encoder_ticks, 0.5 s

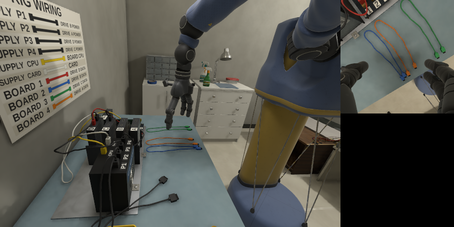R joints 123 31 97 122 53 12 -29, 185 -806 943, -3 0 -100, -81 59 3, 122, tips 0 -75 177, 15 69 178, -15 71 178. Torso joints 685. Base. Camera 787 -901 1231, -91 9 -41, 7 100 7
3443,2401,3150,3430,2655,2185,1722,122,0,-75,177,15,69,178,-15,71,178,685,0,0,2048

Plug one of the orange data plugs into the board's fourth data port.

3380,2444,3222,3502,2644,2032,1421,87,0,-60,177,15,44,175,-15,50,178,684,0,0,2048
